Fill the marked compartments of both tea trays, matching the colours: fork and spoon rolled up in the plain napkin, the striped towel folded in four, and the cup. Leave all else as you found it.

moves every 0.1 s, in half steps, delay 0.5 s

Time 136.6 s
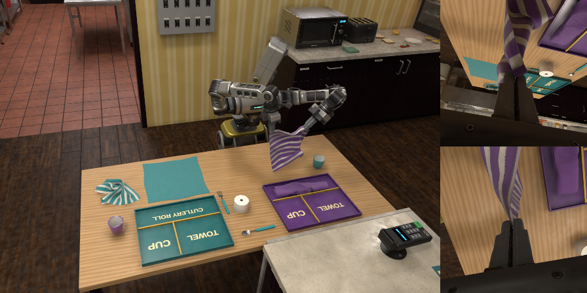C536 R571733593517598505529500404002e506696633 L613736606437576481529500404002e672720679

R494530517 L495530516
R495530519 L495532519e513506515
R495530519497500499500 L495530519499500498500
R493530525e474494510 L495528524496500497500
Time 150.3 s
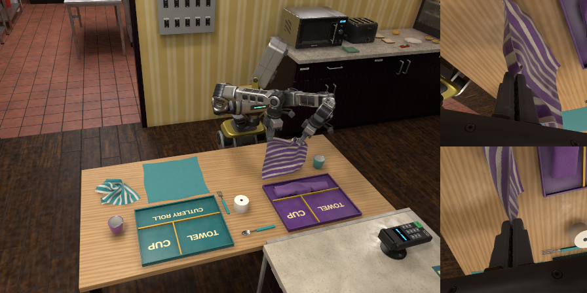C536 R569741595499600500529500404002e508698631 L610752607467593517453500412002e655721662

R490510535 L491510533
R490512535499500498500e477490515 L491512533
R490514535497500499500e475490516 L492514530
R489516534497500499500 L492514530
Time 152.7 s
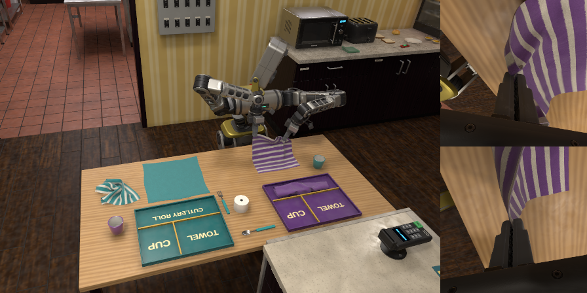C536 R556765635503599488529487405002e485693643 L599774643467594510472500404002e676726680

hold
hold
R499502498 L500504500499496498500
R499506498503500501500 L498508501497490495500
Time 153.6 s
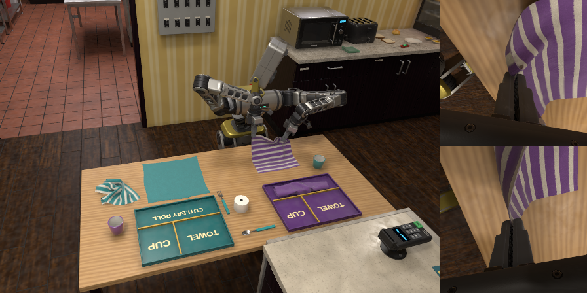C536 R556768637503599488529488405002e484694642 L599777645468595506480500402002e676726681

R503508480517500506500 L503510489501474493500
R506506474519500505500 L503506485503476494500
R507504468519500505500e520516478 L504504482505476493500
R506504467519500505500e524516477 L504502482506476494500
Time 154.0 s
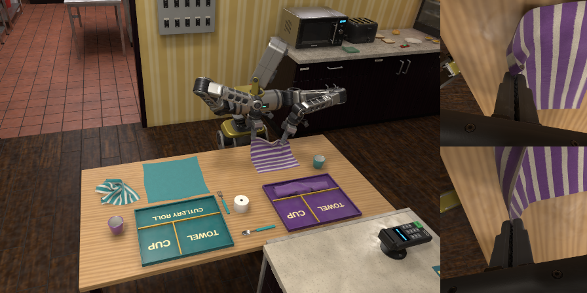C536 R555771636501600498529498404002e485697638 L598781644475597496499496400002e675722681

R509504467520500507500e525518475 L504502482506478494500
R509504467520500507500e527522474 L505504481506478494500
R507506468519500505500e527522475 L505506481506476494500
R508510470519500505500 L505506484504476495500
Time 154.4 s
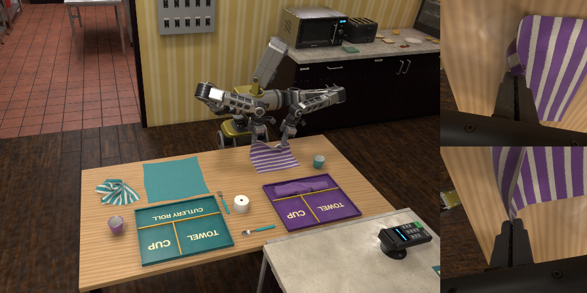C536 R556772630496599512529512405002e489701633 L599782641482598494518497402002e672720679

R507514471519500505500 L503506485504478495500
R508518473517502506500 L505508484504478495500e486490492
R508520473516502505500 L505510484503476496500
R508520473516500505500 L506510485503476496500
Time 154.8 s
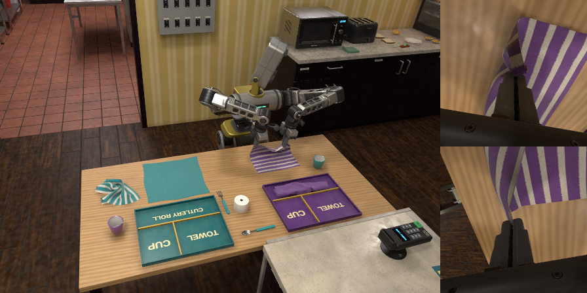C536 R558773623492596527528528408002e495705627 L600783637486599496535501406002e669718676

R508520473516498505500 L506510485503476496500
R508522473516500505500 L503512485504478495500
R509522475516500505500 L503512485504478495500
R507522475516500505500 L504512486503478496500
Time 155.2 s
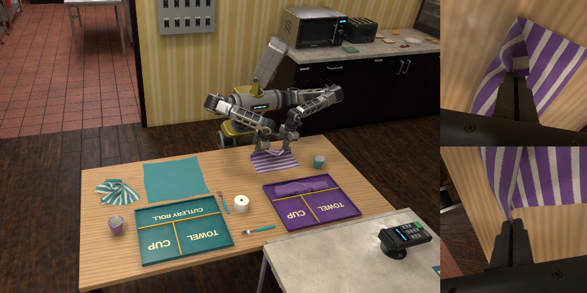C536 R560777616488590541525543413002e501711622 L601785634491600497552502415002e666717674

R506522478516500505500 L505512488503480496500
R505522481515500506500 L503512489503482496500
R505522484512500505500 L503514489501484497500
R506524485511500503500 L504514491501486497500
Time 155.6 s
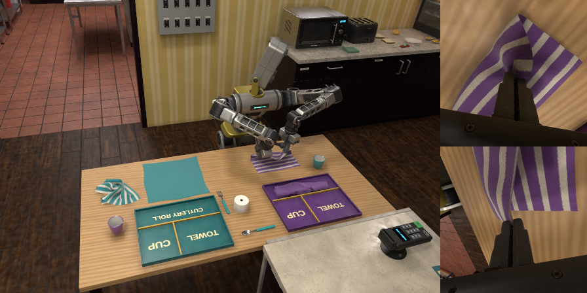C536 R562782610484584552524554420002e509719618 L602788630494600498566503425002e663717671

R504524486511500503500 L502514492501486497500
R504524486511500503500 L501514493501486497500e489496492
R504524486511500503500 L502514492501486497500
R504524486511500503500 L502512492501486497500
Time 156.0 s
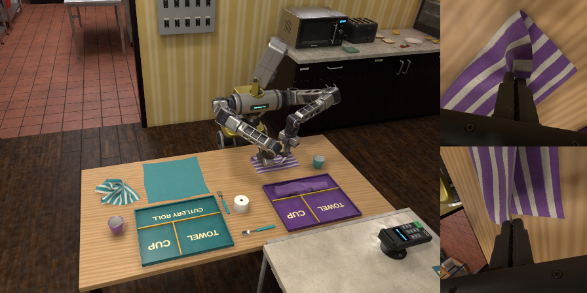C536 R563786607482578560522563425002e516727615 L603790628497600499575502434002e662717669

R505522488511500503500 L502512495501488497500
R502516492508500502500e535516505 L502510495501490497500
R502510495504500503500e533500506 L503506496
L502504499500498500500
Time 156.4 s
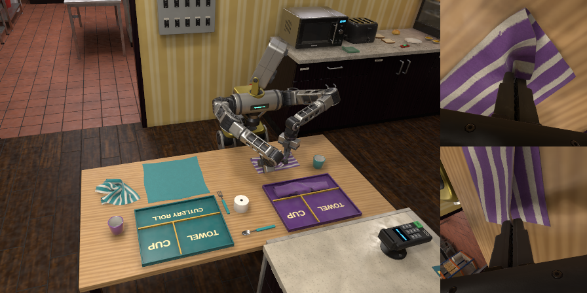C536 R564792603480571567520570432002e523735614 L603794626499600500582501443002e660717667

L500502500
hold
hold
hold
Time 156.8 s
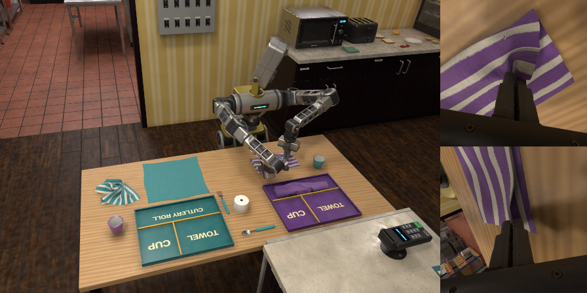C536 R565795601479568571519574435002e530739615 L603795625501600500585500448002e658718666

L500496500
L499494503
L500488504
L501484506
L501482506
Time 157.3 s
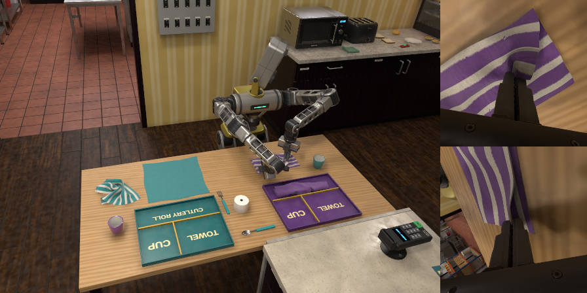C536 R565795601479568570519574435002e530739615 L603796625500600500585500448002e658718666

L501482506501498502500
L500486504
L499492503
hold
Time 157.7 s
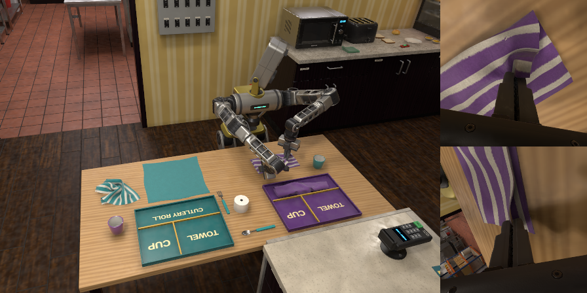C536 R565795601479568570519574435002e530739615 L603793626500600500585500448002e659717667

hold
hold
L500500500500500500540
L500500500500500500540
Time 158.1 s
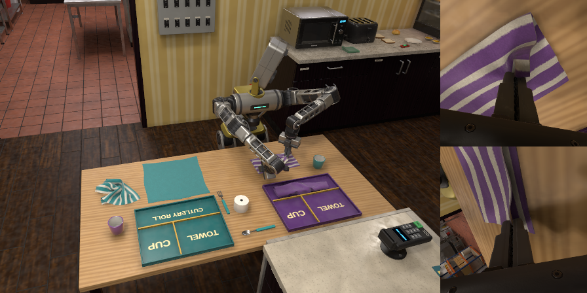C536 R565795601479568570519574435002e530739615 L604790627500600500586501448002e660716668

L500500500500500500540
L500500500500500500528
hold
hold
hold
